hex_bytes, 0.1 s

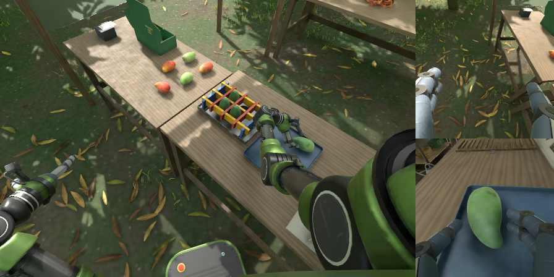R 440 820 528, 69 57 -45, -54 0 -84, 67, tips 0 -43 146, 12 41 147, -12 41 147. L -489 564 247, -48 57 66, 81 0 58, 126, tips 0 75 145, 12 -74 147, -12 -74 147. Base. Head -16 57. Camera 862, 0 84 55, 100 0 0

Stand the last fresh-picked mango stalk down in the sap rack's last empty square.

7FC802805800800800768800800800800800800800800800800800800800800800000800800800800800800800800800800800800800800
